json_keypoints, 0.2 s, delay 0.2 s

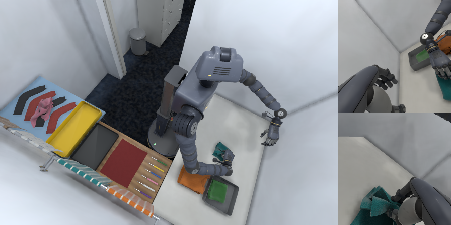R 483 -44 851, 0 31 -95, -1 95 31, 4, tips 16 32 125, 22 51 126, 5 51 126, -13 48 122, -27 49 110. L 622 117 1078, 9 -26 -96, -31 91 -28, 48, tips 15 -16 124, 21 -79 125, 4 -78 125, -13 -79 121, -28 -81 109. Base. Camera 48 -497 2085, -10 38 -92, 85 51 12
{"right": {"points": [483.8, -81.0, 965.5, 483.4, -54.9, 847.7, 483.2, -32.2, 855.2], "thumb": [15.6, 32.2, 124.7], "index": [21.8, 51.4, 126.0], "middle": [4.7, 50.9, 126.4], "ring": [-12.9, 47.9, 121.8], "little": [-27.2, 48.9, 109.6]}, "left": {"points": [611.7, 148.9, 1193.3, 611.4, 148.4, 1068.6, 632.4, 86.6, 1087.3], "thumb": [15.0, -15.5, 124.3], "index": [21.0, -78.5, 125.2], "middle": [3.8, -78.4, 124.9], "ring": [-12.6, -78.6, 121.5], "little": [-27.5, -80.9, 109.4]}, "base": [0.0, 0.0, 0.000]}

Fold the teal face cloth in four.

{"right": {"points": [484.0, -85.0, 955.6, 483.8, -57.2, 838.5, 483.6, -38.2, 844.7], "thumb": [22.0, 80.6, 96.7], "index": [17.3, 22.4, 110.0], "middle": [5.1, 34.7, 117.2], "ring": [-12.6, 47.5, 121.2], "little": [-27.2, 48.8, 109.5]}, "left": {"thumb": [15.1, -15.6, 124.3], "index": [21.3, -79.1, 125.4], "middle": [4.5, -79.2, 125.6], "ring": [-12.6, -78.7, 121.4], "little": [-27.4, -80.9, 109.4]}}
